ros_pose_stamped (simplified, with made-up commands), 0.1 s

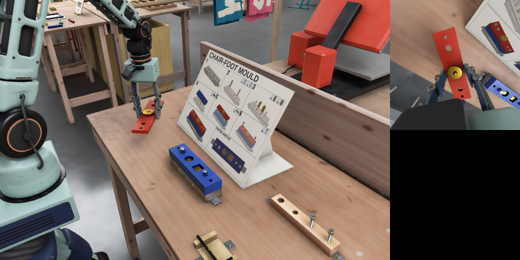R 415 202 996, 1 0 -100, 77 -64 0, 53. Base. Camera 82 -696 1506, 42 74 -53, 86 -52 -4
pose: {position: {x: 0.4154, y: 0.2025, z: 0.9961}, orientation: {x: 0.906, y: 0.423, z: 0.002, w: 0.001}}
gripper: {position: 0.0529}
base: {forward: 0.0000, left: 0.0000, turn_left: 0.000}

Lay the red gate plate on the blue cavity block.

pose: {position: {x: 0.4194, y: 0.1531, z: 1.0051}, orientation: {x: 0.877, y: 0.481, z: -0.002, w: 0.000}}
gripper: {position: 0.0436}
base: {forward: 0.0002, left: -0.0001, turn_left: 0.000}
